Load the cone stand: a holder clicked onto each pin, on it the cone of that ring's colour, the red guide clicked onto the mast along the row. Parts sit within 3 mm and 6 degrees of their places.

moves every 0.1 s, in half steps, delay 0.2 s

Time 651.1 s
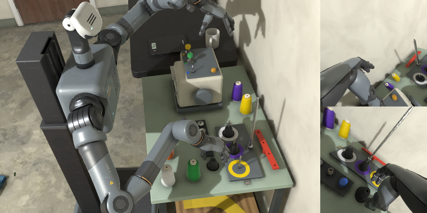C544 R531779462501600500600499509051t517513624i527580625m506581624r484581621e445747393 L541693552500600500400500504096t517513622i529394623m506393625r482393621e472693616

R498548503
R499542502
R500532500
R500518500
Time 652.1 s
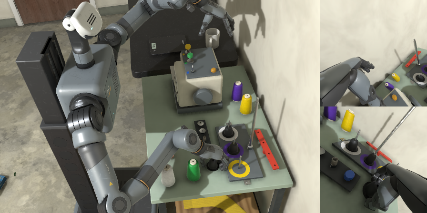C544 R530792463500600500600500509051t517513624i527580625m506581624r484581621e442751395 L541693552500600500400500504096t517513622i529394623m506393625r482393621e472693616

Rt500511500i499488500m500488500r501487499
Rt500509500i500495500m500495500r501494500
Rt501506499i500496499m500499500r500496500
Rt503525492i499487495m500495497
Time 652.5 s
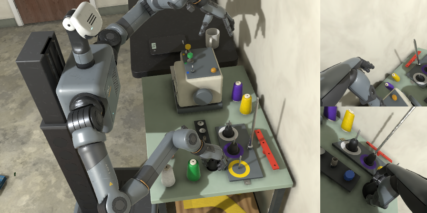C544 R530791463501600500600499509030t516523624i526569625m506569625r486566621e442751395 L541693552500600500400500504096t517513622i529394623m506393625r482393621e472693616

Rt505540482i498477491m500489495
R500492500t506544479i498473490m500486495
R500476500i498470489m500483494
R505456496500496500500r500498500
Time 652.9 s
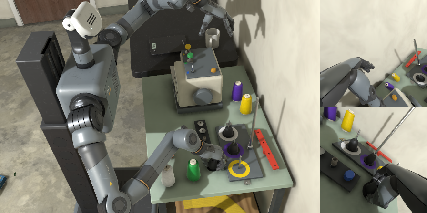C544 R530792463500600500600500509027t516526623i526570624m506570624r486564621e442751395 L541693552500600500400500504096t517513622i529394623m506393625r482393621e472693616

R513440487499492502500t508541480e518466483
R523428481502488501500e524456480
R535420477500484500500
R547422477500482500500
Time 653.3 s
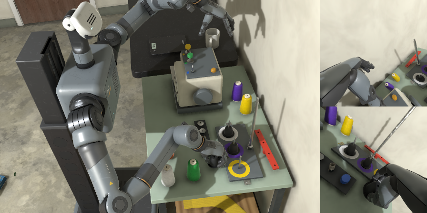C544 R531783461500600500599500512026t514527623i526570625m506570625r486563621e445747393 L541693552500600500400500504096t517513622i529394623m506393625r482393621e472693616

R558426479500482500500t509540481
R566442484500484500500
R574464491500486500500
R567486494500488500500t508539481i498472489m500484494
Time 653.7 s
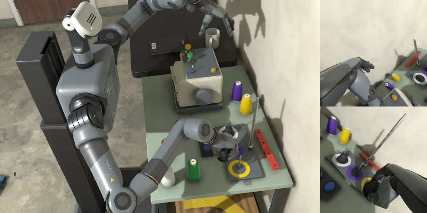C544 R541767457500600500597500524026t515527623i526570625m506570625r486562621e452738391 L541693552500600500400500504096t517513622i529394623m506393625r482393621e472693616

R552502497500490500500
R529508499501494498500
R510504499
hold
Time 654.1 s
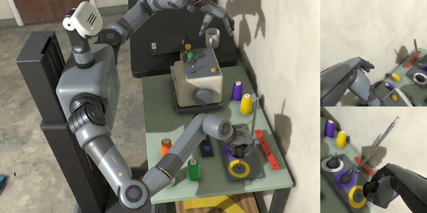C544 R555763455499600500594501533026t516527623i526570625m506569625r486562621e461735395 L541693552500600500400500503096t517513622i529394623m506393625r482393621e472693616

Rt507541481i498471489
R500500500
hold
hold
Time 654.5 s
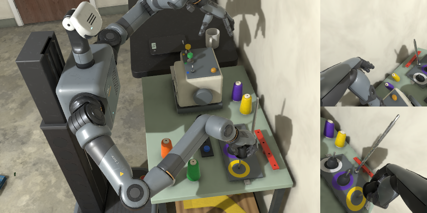C544 R556763455500600500594500534026t517527623i526570625m506569625r486562621e462735395 L541693552500600500400500504096t517513622i529394623m506393625r482393621e472693616

R498510503t507540481
R497522505
R498526503
R499522502t507539482
R500520500
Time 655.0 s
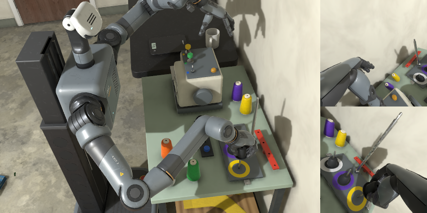C544 R556766456500600500594500534026t517527623i526570625m506569625r486562621e461736396 L541693552500600500400500504096t517513622i529394623m506393625r482393621e472693616

R500518500
hold
R500502500
hold
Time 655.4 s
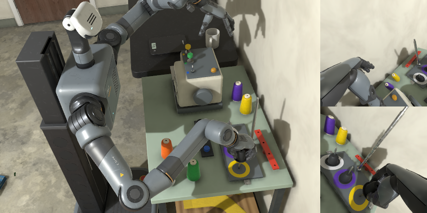C544 R556770456500600500594500534026t517527623i526570625m506569625r486562621e460738396 L541693552500600500400500504096t517513622i529394623m506393625r482393621e472693616

R498500499
R498504499
R500520500
R499540502
R499552502
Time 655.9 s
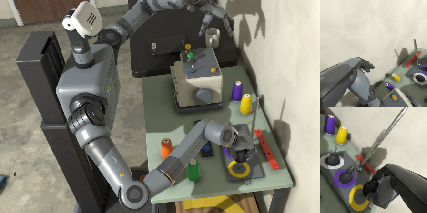C544 R556771456501600500594499534026t517527623i526570625m506569625r486562621e460738396 L541693552500600500400500504096t517513622i529394623m506393625r482393621e472693616

R500554500
R498546499
R497534501
R497530501
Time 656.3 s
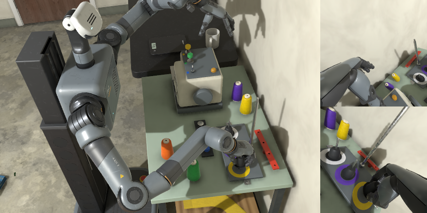C544 R556780456500600500594500534026t517527623i526570625m506569625r486562621e459742397 L541693552500600500400500504096t517513622i529394623m506393625r482393621e472693616

R499536502
R497538501
R497546501t505541480i498473490m500486495
R498554499t506543479i498472490
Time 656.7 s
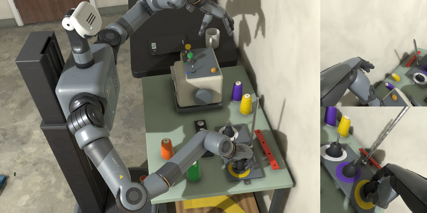C544 R556785456502600500594498534026t517526623i526569625m506569624r486562621e458744398 L541693552500600500400500504096t517513622i529394623m506393625r482393621e472693616

R498546499500500504500
R497532498
hold
hold
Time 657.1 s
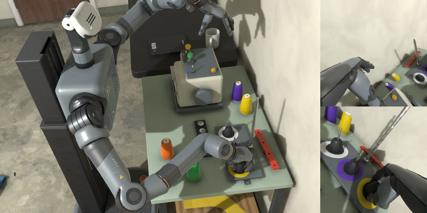C544 R556789456502600500594498534026t515526623i526569625m506569624r486562621e457746399 L540693552500600500400500504096t517513622i529394623m506393625r482393621e472693616

R498522499
R498510499
R498500499
R498492499
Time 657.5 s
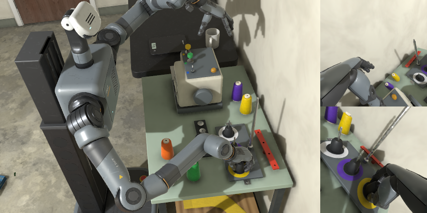C544 R556789456502600500594498534026t515526623i526569625m506569624r486562621e457746399 L541693552500600500400500504096t517513622i529394623m506393625r482393621e472693617

R498492499
hold
Rt507541480
hold
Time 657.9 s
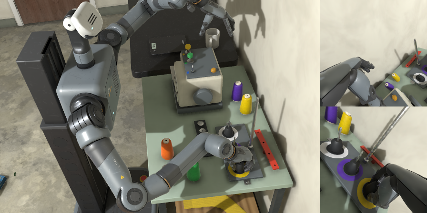C544 R556788456500600500594500534026t515527623i526570625m506570625r486562621e457745399 L542693552500600500400500503096t517513622i529394623m506393625r482393621e472693616

Rt507540482i498473490
Le484476507
Le469454512
Rt507539483 Le465448511
Rt506538483 Le467452508
Ri498474491 Le472458504
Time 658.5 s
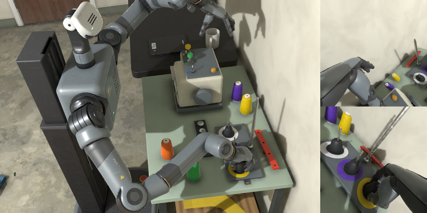C544 R556788456500600500594500534026t515527623i526570625m506570625r486562621e457745399 L542694552500600500400500504096t517513622i529394623m506393625r482393621e469688618

Rt506537483m500486495 Le473460502
Le475460499
Le478464498
Le480470497
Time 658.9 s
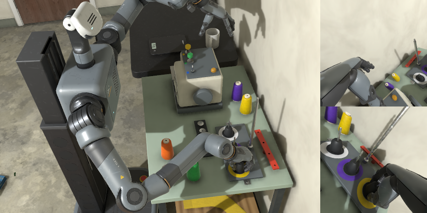C544 R556788456500600500594500534026t515527623i526570625m506570625r486562621e457745399 L542693552500600500400500503096t517513622i529394623m506393625r482393621e463679619

Le483474497
hold
hold
hold
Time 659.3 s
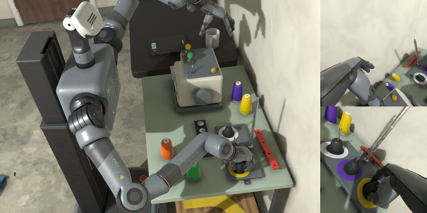C544 R556788456500600500594500534026t515527623i526570625m506570625r486562621e457745399 L542693552500600500400500503096t517513622i529394623m506393625r482393621e458672618

R498496499t503523492i499484495m500491497 L502512501500508500500t500496501i500504501m500504500r500505500
R498498499t501504499i500497499m500498499 L508524503500516500500t500491502i499509501m500510500r501510500
Rt500499500i500501500m500501500r500501500 L515540507500524500500t500489501i499511501m500512500r501512500
Rt500499500i500501500m500501500r500502500 L521550508500530500500t500488501i499512500m500512500r501512500
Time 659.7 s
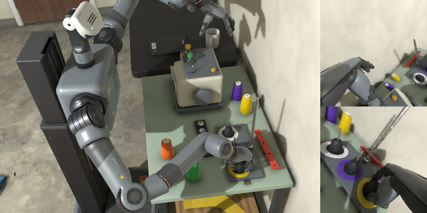C544 R556788456500600500594500534026t515527623i526570625m506570625r486562621e457745399 L542694552500600500400500506096t517512622i529395624m506394625r482394621e458672618

Rt500499500i500501500m500502500r500503500 L523558509500534500500t500488500i499512500m500512500r501512500
R499496502t500498500i500502500m500502500r500503500 L525560509498536499500i499506500m500507500r501506500
R499480502t500491500i501506500m500507500r499511500 L525562509498536499500t500488500i500506500r500506500
R499460497t501487500i501511499m500511499r499513500 L525562509500536500500t500499500i500502500m500502500r500502500e506512501
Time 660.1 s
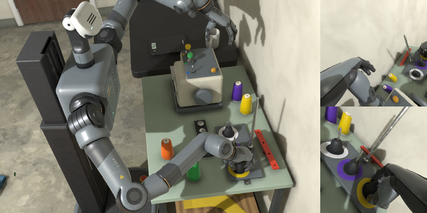C544 R556788456500600500594500534031t515524623i526572625m506572625r486564621e457745399 L546705553499600500404499527073t517498624i528410625m506408625r483409621e457675620

R502442489t501488500m500511499r499513500e509472485 L525560509500536500500t500496500i500503500r500504500e510510499
R505432477i501505500m500505500r499510500 L525558509499536497500t501480497i499512499m500508499r500502500
R501434449t501497500 L525562509498536499500t500499500i500501500m500502500
R491442426r500504500 L525562509500534500500m500501500
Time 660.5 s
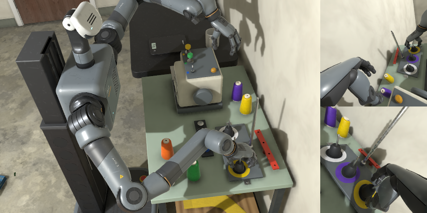C544 R556780455500600500594500534052t516513623i527582624m506582624r485577621e458742397 L552718555499600500414500552061t517491624i527415625m506413625r484414621e459678620

R477446415 L525560506500536500500t499511501
R462446417 L524558508501536498500
R450444425 L525560509501536498500
R444446430 L525560509500536500500
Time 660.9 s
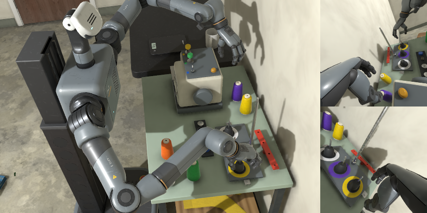C544 R554767441500600500594500534056t517510623i527583625m506583625r484583621e454734389 L557731557499600500431500572056t517488624i527417625m506416624r484416621e464683619

R441450435 L525562509500536500500
R441454443 L527560510501536498500e542528474
R453464459 L525560509501536498500
R467476473 L525560509500536500500
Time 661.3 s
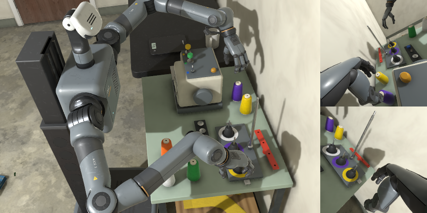C544 R542756426501600500594500534056t517510623i527583625m506583625r484583621e439723380 L563744559499600500453500588058t517490624i527416625m506416624r484416621e473690615

R485490486 L525560509500536500500
R496498495 L524554508500532500500
L517540506501524498500
L511528505501516498500
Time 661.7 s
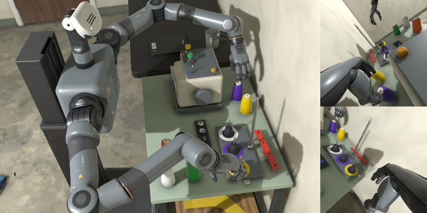C544 R535750420500600500594500535056t517510623i527583625m506583625r484583621e430716377 L568757561500600500478500597058t517490624i527416625m506416624r484416621e482698608

L505512503501510498500
hold
L500498500500500500500
hold
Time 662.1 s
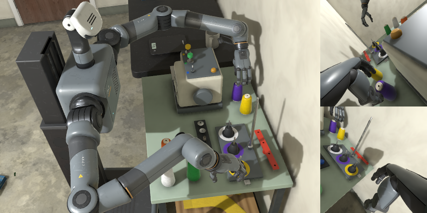C544 R535751420500600500594500535056t517510623i527583625m506583625r484583621e430716377 L571764562500600500491500600058t517490624i527416625m506416624r484416621e487703602

L500502500
L502516501
L503532499
L503544499
L501550498
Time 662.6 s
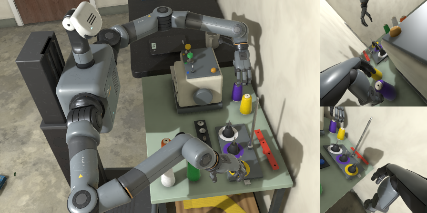C544 R535751420500600500594500535056t517510623i527583625m506583625r484583621e430716377 L571766562500600500491500600058t517490624i527416625m506416624r484416621e487704602

L500544500e505512491
L500534500
L500516500
hold
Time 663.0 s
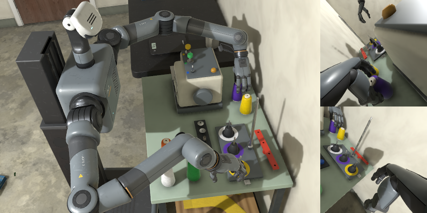C544 R535750420500600500594500535056t517510623i527583625m506583625r484583621e430716377 L571776562500600500491500600058t517490624i527416625m506416624r484416621e488708600

hold
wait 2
Lt500494500i499505500m500505500r500506500
Lt500489500i499511500m500511500r501511500
Lt500488500i499512500m500512500r501512500
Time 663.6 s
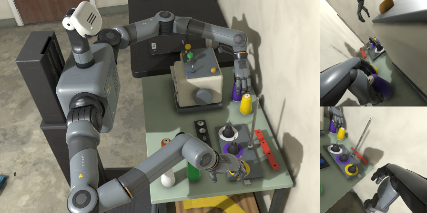C544 R535751420500600500594500535056t517510623i527583625m506583625r484583621e430716377 L571777562500600500491500600058t517490624i527416625m506416624r484416621e489708600

Lt500489500i499511500m500511500r501511500
L500500500t501492498i500503499m500500499r500503500
Lt503474493i499512497m500503498
Lt505458483i498522493m500508496
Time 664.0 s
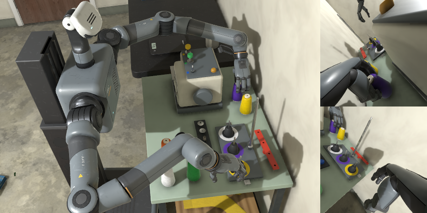C544 R535751420500600500594500535056t517510623i527583625m506583625r484583621e430716377 L571777562500600500491500600039t516482624i526426625m506427625r485429621e489708600

Lt505458482i498526492m500512496
L500490500t506457481i497531490m500517495r500501500
L500472500r500504500
L499446497
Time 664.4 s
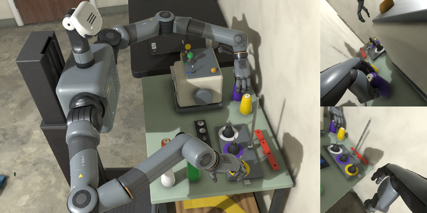C544 R535751420500600500594500535056t517510623i527583625m506583625r484583621e430716377 L571777562500600500491500600036t515476623i526424625m506425624r485428621e489708600

L497424493t508460483i498530491
L491412480t508464486i498527492m500515496
L487406464t507466488i498525493m500514497e492452509
L480410448t507468489i498524494m500513497
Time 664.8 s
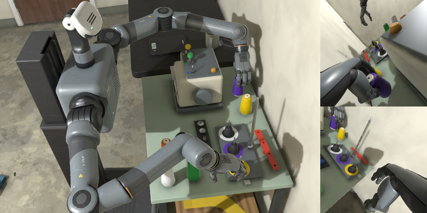C544 R535751420500600500594500535056t517510623i527583625m506583625r484583621e430716377 L571764561500600500491500600035t514477623i526425625m506425624r486432621e488704602

L476420433t506470490i498523494m500512497
L470434420t505472491i498522495m500511497
L467448413t504473492i498521495
L465460408t504474492i498520495m500510497
